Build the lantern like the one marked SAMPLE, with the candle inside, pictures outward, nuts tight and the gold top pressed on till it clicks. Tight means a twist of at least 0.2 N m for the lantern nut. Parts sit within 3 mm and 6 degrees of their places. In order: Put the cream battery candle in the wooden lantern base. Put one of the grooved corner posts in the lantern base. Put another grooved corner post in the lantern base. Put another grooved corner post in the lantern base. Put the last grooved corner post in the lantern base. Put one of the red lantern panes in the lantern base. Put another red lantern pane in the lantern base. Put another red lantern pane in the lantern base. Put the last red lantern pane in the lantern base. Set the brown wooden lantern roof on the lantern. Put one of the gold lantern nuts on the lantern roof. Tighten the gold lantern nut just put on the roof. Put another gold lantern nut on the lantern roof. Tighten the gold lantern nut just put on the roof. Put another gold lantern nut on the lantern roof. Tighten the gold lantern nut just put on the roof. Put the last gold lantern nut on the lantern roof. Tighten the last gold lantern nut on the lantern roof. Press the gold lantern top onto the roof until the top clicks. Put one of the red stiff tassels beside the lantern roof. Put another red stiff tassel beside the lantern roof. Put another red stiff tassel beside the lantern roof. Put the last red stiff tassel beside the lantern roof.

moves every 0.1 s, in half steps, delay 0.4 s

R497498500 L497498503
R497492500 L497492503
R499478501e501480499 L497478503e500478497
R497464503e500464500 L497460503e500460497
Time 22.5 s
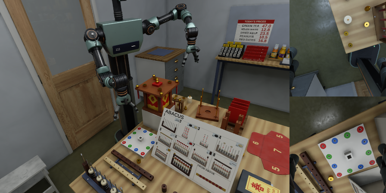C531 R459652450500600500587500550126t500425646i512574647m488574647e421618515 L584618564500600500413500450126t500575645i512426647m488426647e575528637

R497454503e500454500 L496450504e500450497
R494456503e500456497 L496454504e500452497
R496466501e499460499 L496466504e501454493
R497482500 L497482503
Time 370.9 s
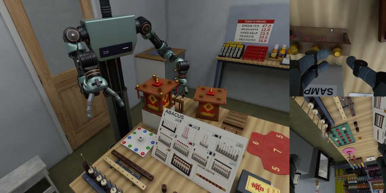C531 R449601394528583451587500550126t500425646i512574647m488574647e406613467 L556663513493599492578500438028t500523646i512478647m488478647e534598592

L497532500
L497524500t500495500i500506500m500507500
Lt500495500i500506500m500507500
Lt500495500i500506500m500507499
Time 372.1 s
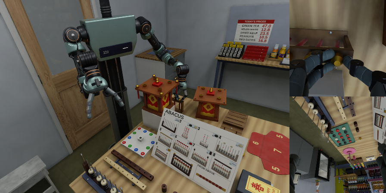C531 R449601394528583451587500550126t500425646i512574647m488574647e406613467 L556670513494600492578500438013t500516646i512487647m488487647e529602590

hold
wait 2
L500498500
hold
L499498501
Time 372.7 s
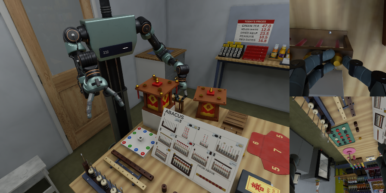C531 R449601394528583451587500550126t500425646i512574647m488574647e406613467 L556670513494599492578500438011t500515645i512487646m488488647e529602590

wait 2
L499486501
L499474501
L499462501
L499454501
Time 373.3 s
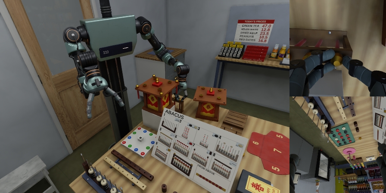C531 R449601394528583451587500550126t500425646i512574647m488574647e406613467 L556670513494599492578500438011t500515645i512487646m488488647e529602590

L499444501
L499436501
L499428501499498501500
L501428499499496501500
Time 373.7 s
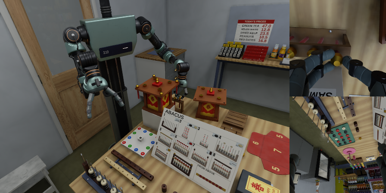C531 R449601394528582451587500550126t500425646i512574647m488574647e406613467 L556665513494599492578500438011t500515645i512487646m488488647e532600592

L514428489500484500500
L533430476500470500500
L554426461501450501500
L569422451503434503500
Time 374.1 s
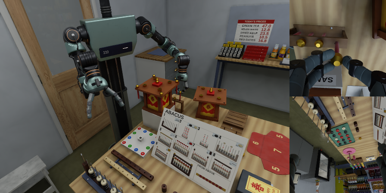C531 R449601394528583451587500550126t500425646i512574647m488574647e406613467 L556651513494599491579500438011t500515645i512487646m488488647e542589595

L579422444500426503500
L586426439500422503500
L592442437499420501500
L595460434500418500500
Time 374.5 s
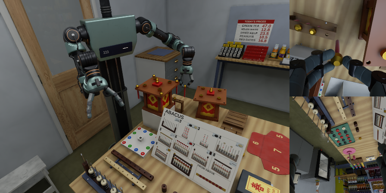C531 R449601394528582451587500550126t500425646i512574647m488574647e406613467 L565637507496599491592501462011t500515645i512487646m488488647e552581592

L601480431499416499500
L601496428499414499500
L599510430501416499500
L593516435503422497500
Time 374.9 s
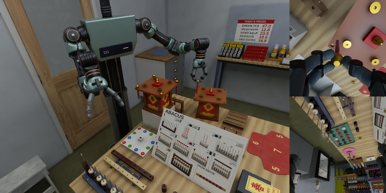C531 R449601394528582451587500550126t500425646i512574647m488574647e406613467 L584623494499599489598503517011t500515645i512487646m488488647e555588573

L581516445503432497500
L565516458500446497500
L541520473500464497500
L523522486501478496500
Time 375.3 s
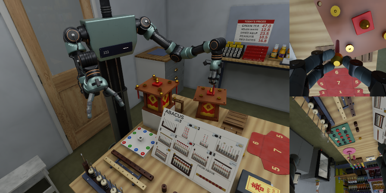C531 R449601394528583451587500550126t500425646i512574647m488574647e406613468 L608623477505599491566504575011t500515645i512487646m488488647e554589539

L510514496
hold
hold
L497500503
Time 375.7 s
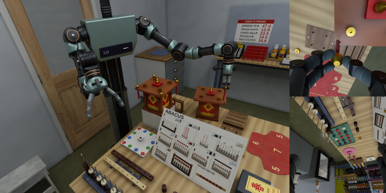C531 R449601394528583451587500550126t500425646i512574647m488574647e406613468 L618627470507600493543503590011t500515645i512487646m488488647e555582528

hold
L496504501501500499500
L497510500
L497518500503500500500
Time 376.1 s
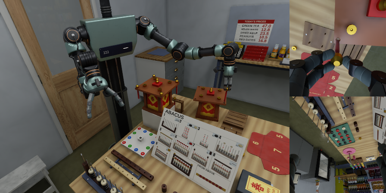C531 R449601394528583451587500550126t500425646i512574647m488574647e406613468 L619628470508599494540502591011t500515645i512487646m488488647e555581526

L497522500
L496534501
L497548503
L497562503
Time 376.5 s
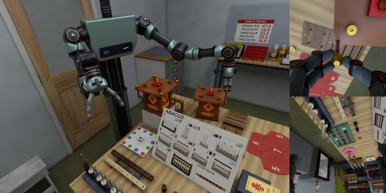C531 R449601394528583451587500550126t500425646i512574647m488574647e406613468 L619630470509599495540501591011t500515645i512487646m488488647e554582525

L496566501
L496554501
L496534501
L496522501
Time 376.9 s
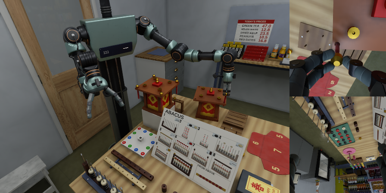C531 R449601394528583451587500550126t500425646i512574647m488574647e406613468 L619639470508600496541501591011t500515645i512487646m488488647e553582524

L496516501
hold
hold
L497498503
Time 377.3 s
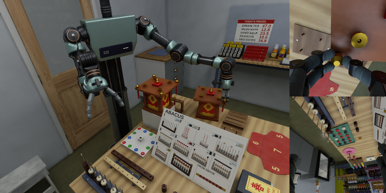C531 R449601394528583451587500550126t500425646i512574647m488574647e406613468 L619650470508600495540501591011t500515645i512487646m488488647e552582522

hold
Lt500489496i500507498m500509497
L497496503t500496499i500502499m500503499
Lt500501500i500499500m500499500
Lt500502500i500498500m500498500
Lt500503500i500497500m500497500
L496496501t500504500i500496500m500496500
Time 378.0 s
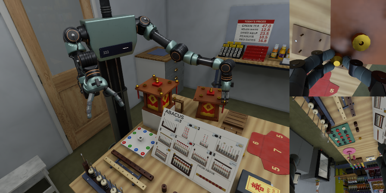C531 R449601394528583451587500550126t500425646i512574647m488574647e406613468 L619652470508600495541501591011t500515646i512487646m488487647e552582522

hold
Lt500501500m500496500
Lm500498499
Li500499500
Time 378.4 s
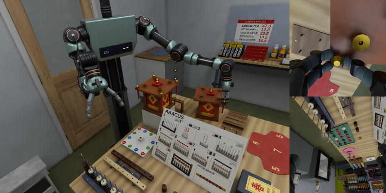C531 R449601394528583451587500550126t500425646i512574647m488574647e406613468 L619652470508600495541501591017t500518646i512484646m488485647e552582522

L494494503
hold
hold
hold
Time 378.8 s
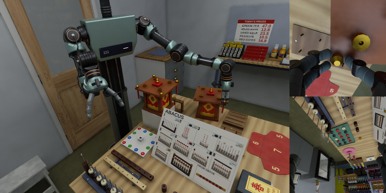C531 R449601394528583451587500550126t500425646i512574647m488574647e406613468 L619651470508600495540501591022t500520646i512482647m488481647e552582522

L497482503t500503500i500497500m500497500
L494468503
L487466510
L475472517501502501500
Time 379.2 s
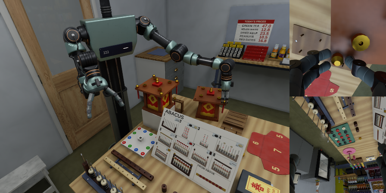C531 R449601394528583451587500550126t500425646i512574647m488574647e406613468 L619651470508600495541501591022t500520646i512481647m488481646e552583522

L455476534501504504500
L435480548503506506500
L415486562504508507500
L404492568506510508500
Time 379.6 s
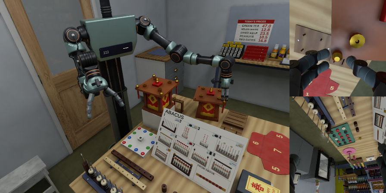C531 R449601394528583451587500550126t500425646i512574647m488574647e406613468 L618646471508600495541501591028t500523646i512478647m488478646e552585525

L398500570504510510500
L397506572504510510500
L399512569506508511500
L398520570506508511500
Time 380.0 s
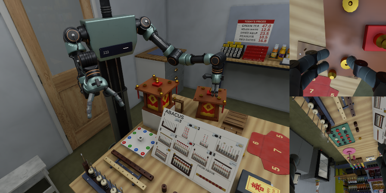C531 R449601394528583451587500550126t500425646i512574647m488574647e406613468 L604643481505600497545500589028t500523646i512478647m488478646e549595539

L402524569507508510500
L405528569507508510500
L404532571506508511500
L405532569504508510500
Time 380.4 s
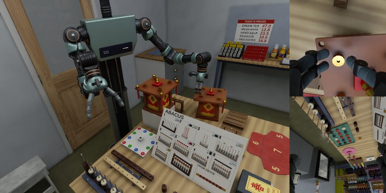C531 R449601394528583451587500550126t500425646i512574647m488574647e406613467 L582645495498600501551500586028t500523646i512478647m488478646e544601560

L405534569506508508500
L405534569507508510500
L415532562506506508500
L428528552504506507500
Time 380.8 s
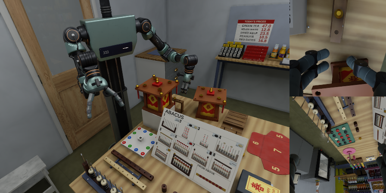C531 R449601394528583451587500550126t500425646i512574647m488574647e406613467 L562651510492600505556500583028t500523646i512478647m488478646e540601579

L450526535504504504500
L469524523
L487516510501502501500
hold
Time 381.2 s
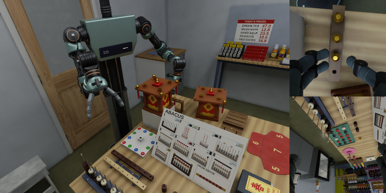C531 R449601394528583451587500550126t500425646i512574647m488574647e406613467 L542659524487599510561500579028t500523646i512478647m488478646e530599595

hold
hold
hold
hold
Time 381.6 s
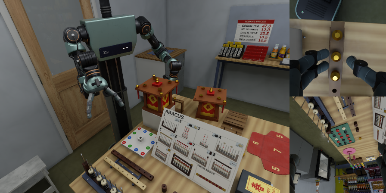C531 R449601394528583451587500550126t500425646i512574647m488574647e406613467 L538663527485598512562500578028t500523646i512478647m488478646e526600597

hold
hold
L500500500
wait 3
L497512500
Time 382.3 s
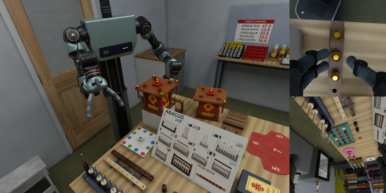C531 R449601394528583451587500550126t500425646i512574647m488574647e406613467 L538663527485598512562500578028t500523646i512478647m488478646e526600597

L497528500t500495500i500504500m500504500
L497534500t500494500i500505500m500505500
L499530501500500500500t500494500i500505500
L499516501t500494500i500505500m500505500
Lt500494500i500505500m500505500
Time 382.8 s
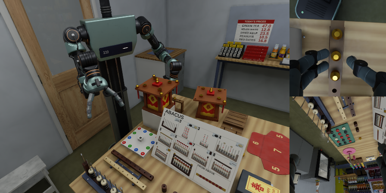C531 R449601394528583451587500550126t500425646i512574647m488574647e406613467 L539664527486598512562500578028t500523646i512478647m488478646e525601596

Lt500494499i500505500
Lt500496498i500502499m500502499
Lt500492496i500506497m500505497
Lt500488494i500509496m500509496
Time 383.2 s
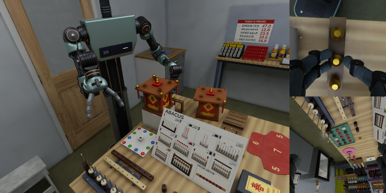C531 R449601394528583451587500550126t500425646i512574647m488574647e406613467 L539670527485598512562500578016t500516646i512483647m488483646e521604594

Lt500487494i500510496m500510496
Lt500488495m500510497
Li500510496
hold
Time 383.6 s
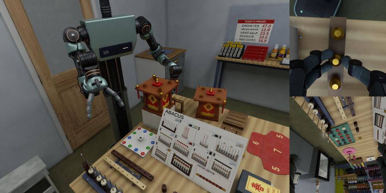C531 R449601394528583451587500550126t500425646i512574647m488574647e406613467 L539670527485598512562500578013t500514646i512485647m488484646e521604594

hold
L497486500
L497474500
L499462501
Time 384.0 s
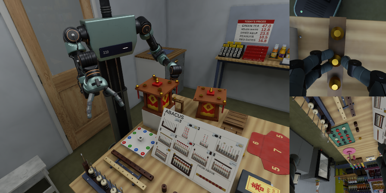C531 R449601394528583451587500550126t500425646i512574647m488574647e406613467 L539670527485598512562500578011t500513645i512485646m488484646e521604594

L500454503
L499444501
L499438501
L499434501
